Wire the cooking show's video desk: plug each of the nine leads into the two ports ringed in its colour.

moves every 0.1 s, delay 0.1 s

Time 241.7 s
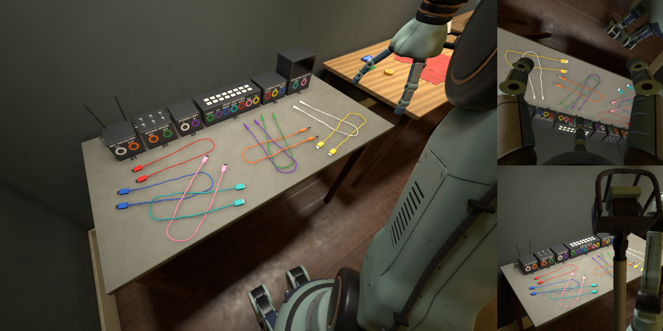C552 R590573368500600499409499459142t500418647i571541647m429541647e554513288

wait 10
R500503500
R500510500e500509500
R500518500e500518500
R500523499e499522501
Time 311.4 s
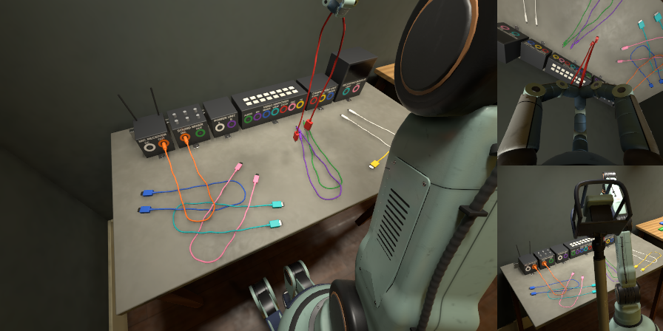C552 R548536381499598520408507461000t500491633i506504633m494504634e545515291

B497465500
B498465500
B498467500
B498470500
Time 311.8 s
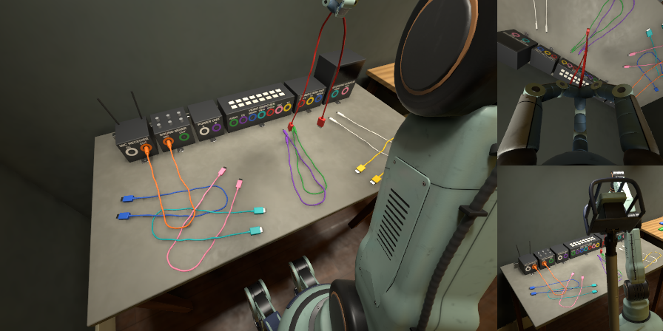C552 R548536381499598520408507461000t500491633i506504633m494504634e544515291

B498473500
R499499499 B498477500
B499483500
B499488500
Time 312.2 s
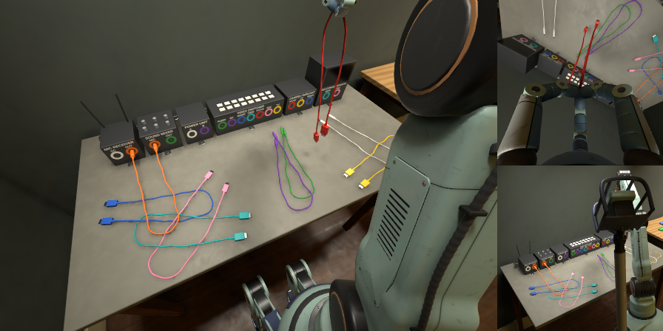C552 R548536380499598520408507461000t500491633i506504633m494504634e545515291

hold
hold
hold
hold
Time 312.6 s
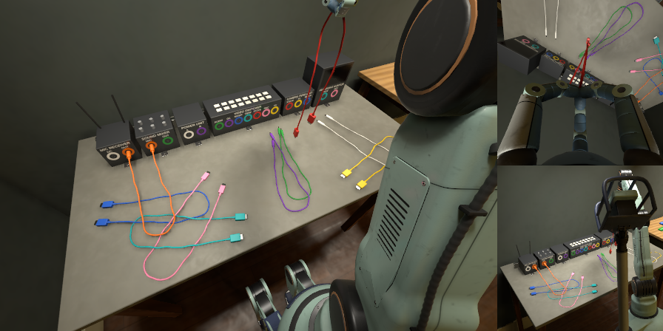C552 R548535381499598520408507461000t500491633i506504633m494504634e546515291

hold
hold
hold
hold
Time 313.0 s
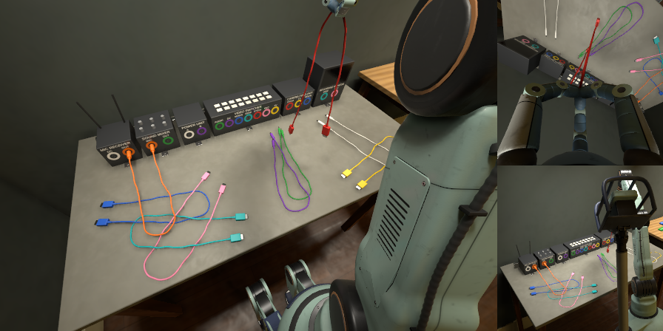C552 R548535381499598520408507461000t500491633i506504633m494504634e546515291

hold
hold
hold
hold
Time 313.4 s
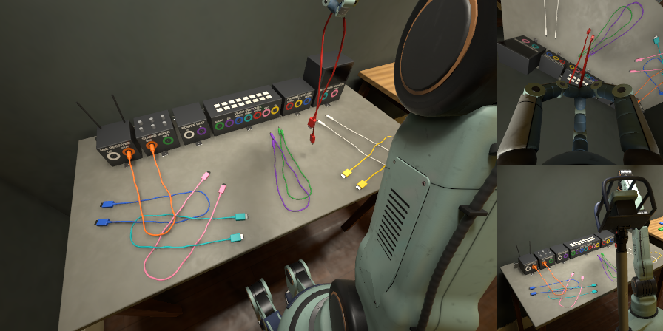C552 R548535381499598520408507461000t500491633i506504633m494504634e546515291

R500504500
R500509500
R500514500
R501517501
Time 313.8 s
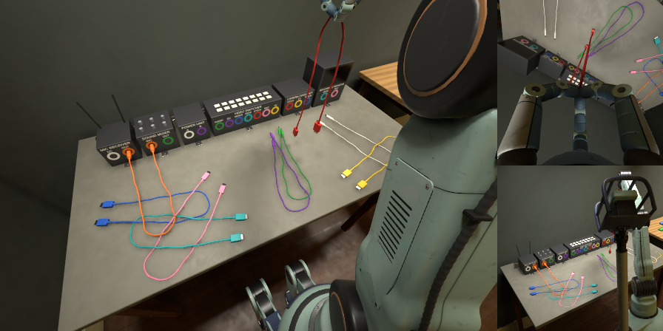C552 R548538381499598520408507461000t500491633i506504633m494504634e546515290

R504517502
R509515504500500499500
R516518507
R521522509500500499500
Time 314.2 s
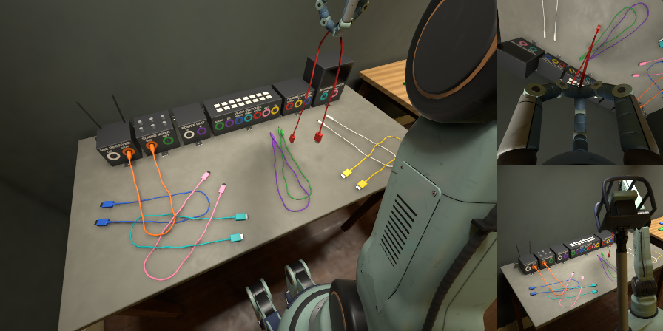C552 R551546382500598520408507460000t500491633i506504633m494504634e546514287

R526525511501500499500
R528527513501500498500
R532529514500500498500
R536531516
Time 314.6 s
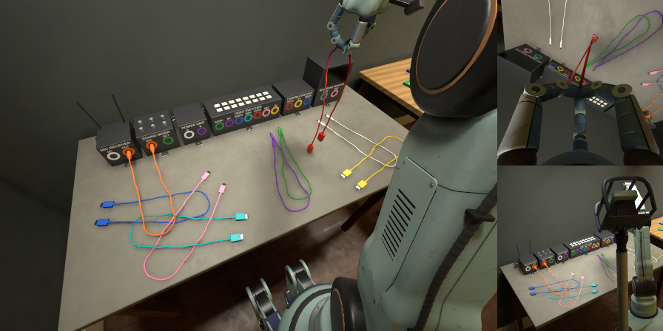C552 R562557387501598520409509460000t500491633i506504633m494504634e548514289

R540533518500500498500
R543535519
R543537519500500498500
R544541519500500498500
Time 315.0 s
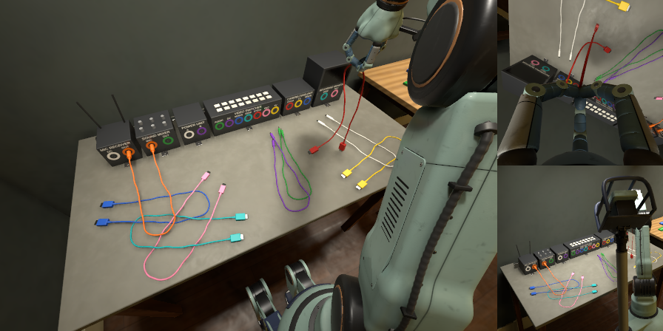C552 R580572395503598520409510460000t500491633i506504633m494504634e554519297

R542543519500501498500
R542546519500501498500
R542548519500500498500
R541548519
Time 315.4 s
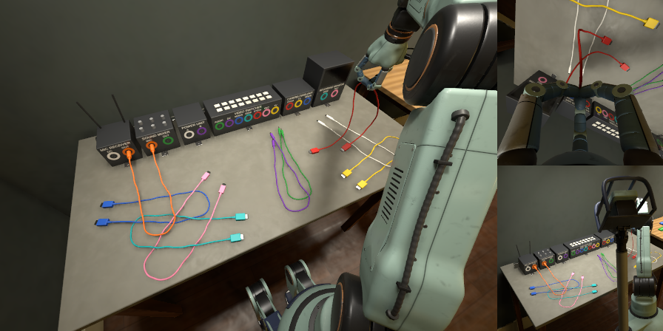C552 R599592403505598519409512461000t500491633i506504633m494503634e562527308

R539547517500500498500
R537547516
R535547516
R533545516
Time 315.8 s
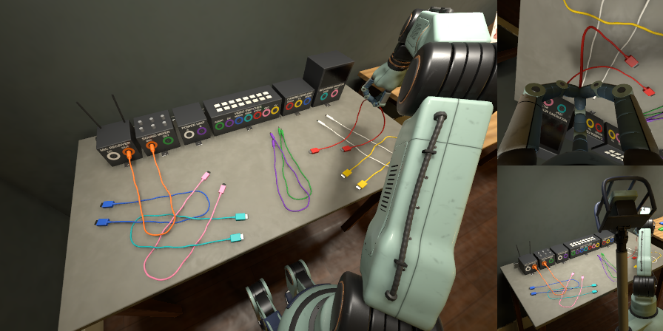C552 R616613410506598518409513460000t500491633i506504633m494503634e573540319

R532545514500501498500
R529543513
R524538512502500498500
R520532510504500498500
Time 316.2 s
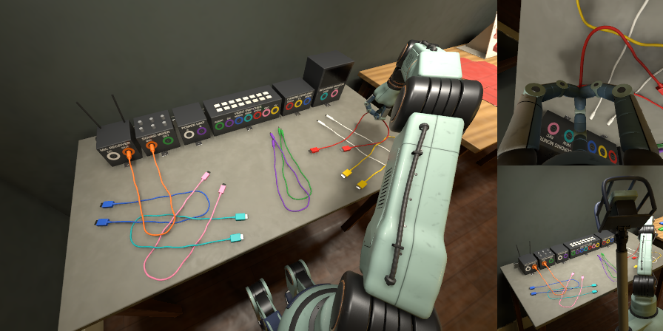C552 R629632416508598518409514461000t500491633i506504633m494503634e582556328

R516526507505500497500
R513523505506500497500
R510519505505500497500
R509516504504500498500
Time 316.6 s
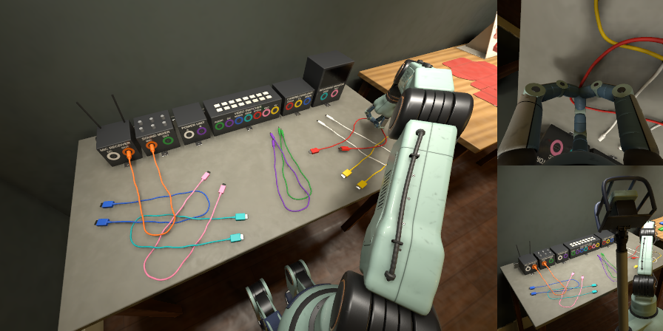C552 R636644419511596525410521462000t500491633i506504633m494504634e586563330

R505510503
R502504501
hold
hold
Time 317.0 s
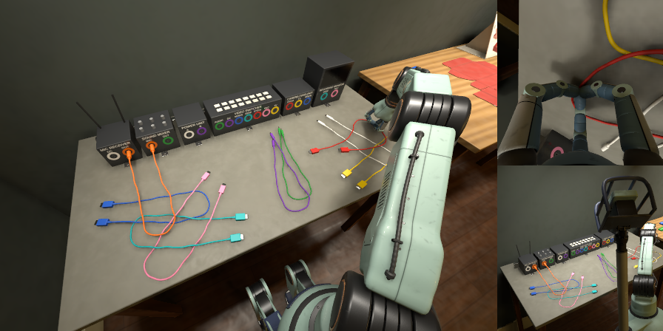C552 R638647420513595527410523463000t500491633i506504633m494504634e587565330

hold
hold
R499499500
hold
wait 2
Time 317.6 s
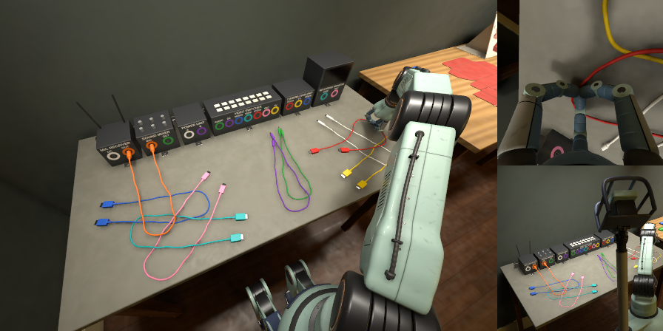C552 R638647420513595527410523463000t500491633i506504633m494504634e587565330

R499501500t500505496i494496495m507496493
Rt500499498i500500497m500500496
R500499500t500493499i508504499m492504498
R500496500t500491500i511506500m489506499
R500489500t500491501
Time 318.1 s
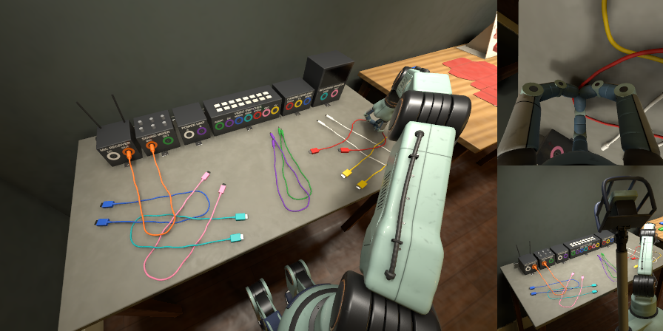C552 R638647420513595527410523463006t500487632i509505631m491505632e587565330

R500481500t500496501
R499473498500501500500
R495470495499504500500
R487476487499509500500
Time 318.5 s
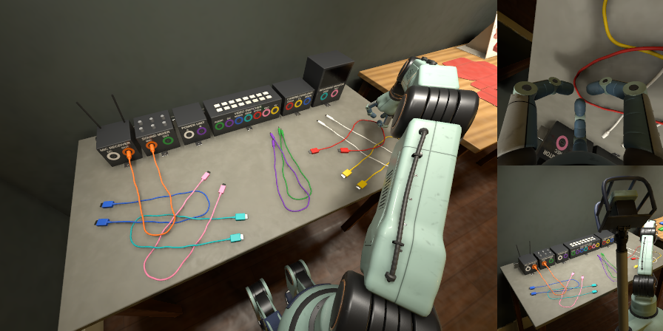C552 R638638419513595527410523464022t500481633i517510632m483510633e586562329

R479487479498515501500
R471493471497521502500
R465495464497525503500
R462495461497527503500
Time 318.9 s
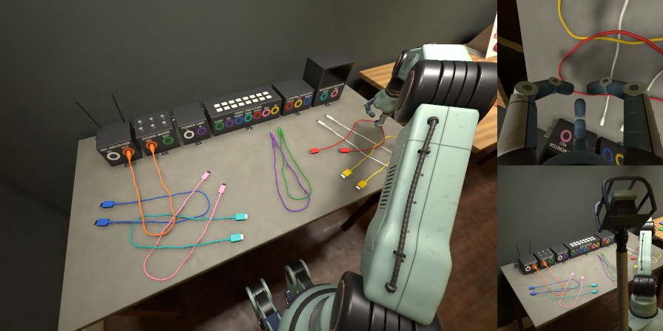C552 R628632409518596520403520488022t500481633i517510633m483510633e578548324

R461495460496529503500
R461495460496529504500
R462495460497529505500
R462495459498529505500
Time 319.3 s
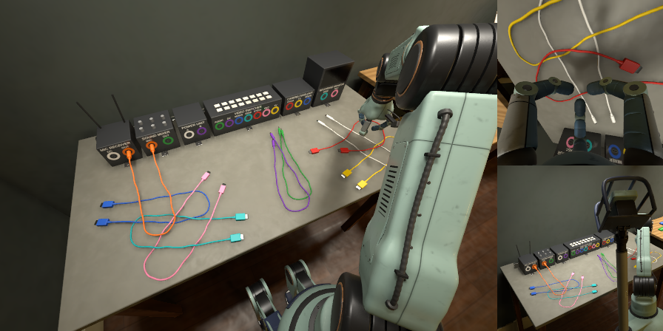C552 R611630391519598509406516529022t500481633i517510633m483510633e566533315

R462496460498528505500
R462496460498528505500
R462495460499529505500
R462495460500529505500
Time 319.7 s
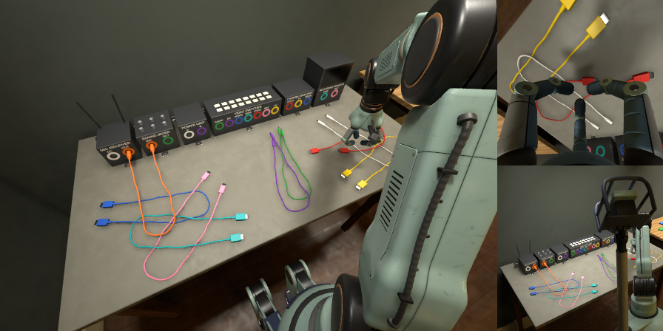C552 R594628373515599500426511566022t500481633i517510633m483510633e557523304

R461495460500529505500
R461495460500529505500
R462495460501529505500
R462495460502529505500
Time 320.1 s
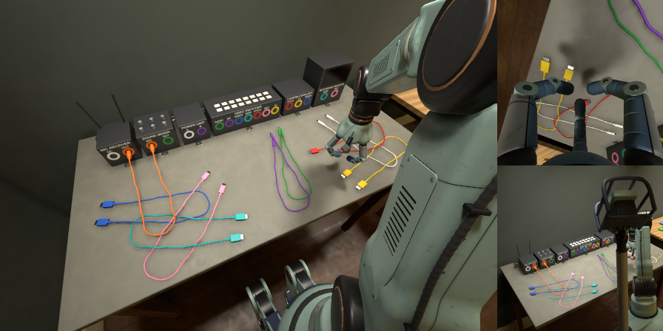C552 R577625355508600496460506591022t500481633i517510633m483510633e550515290

R462495460502529504500
R464496462502527504500
R469496467502523504500
R478497477501517503500
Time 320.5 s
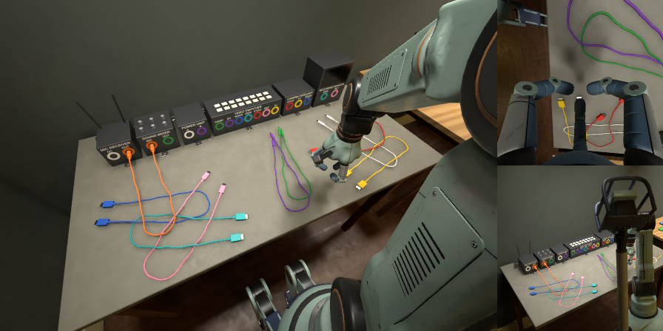C552 R561623338502600499500501600022t500481633i517510633m483510633e545509273

R487498487500510502500
R493500494500505501500
hold
hold
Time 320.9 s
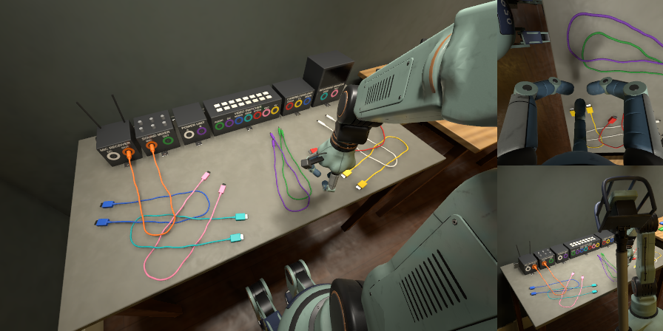C552 R556623333500600500514500599022t500481633i517510633m483510633e543507264

hold
B500502500
B500508500
B501516500
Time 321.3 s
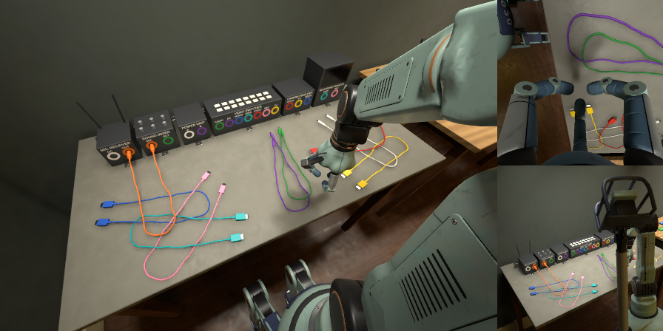C552 R555623333500600499514501599022t500481633i517510633m483510633e543508264

B501523500
B501528500
B501530501
B501530501
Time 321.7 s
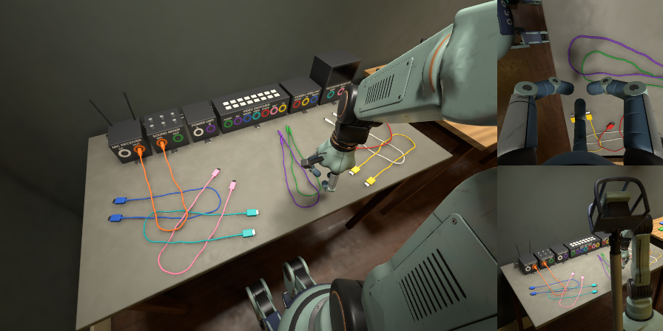C552 R556623333500600499514501599022t500481633i517510633m483510633e545507265

B501529500
B500525500
B500518500
B500510500
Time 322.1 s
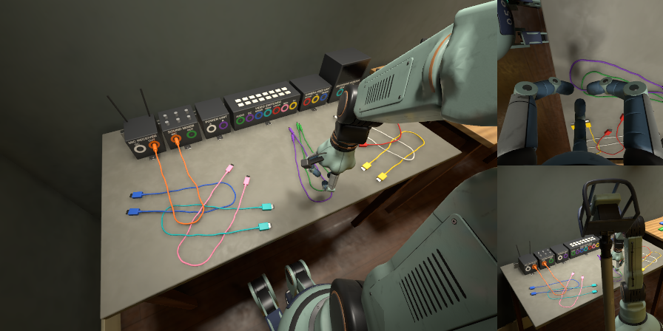C552 R556622333500600500514500599022t500481633i517510633m483510633e545507265

hold
hold
hold
hold
